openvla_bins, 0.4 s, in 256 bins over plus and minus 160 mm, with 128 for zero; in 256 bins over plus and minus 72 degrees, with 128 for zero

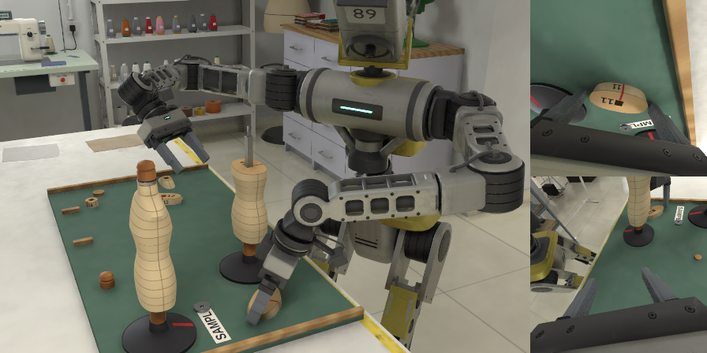R -161 -31 1289, 61 78 -14, -56 31 -77, 75. L -2 212 1038, -36 82 45, -29 36 -89, 106. Base. Camera 613, 0 -93 -38

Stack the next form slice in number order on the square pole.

128 128 128 128 128 128 173 128 128 128 128 128 128 152 128 128 128
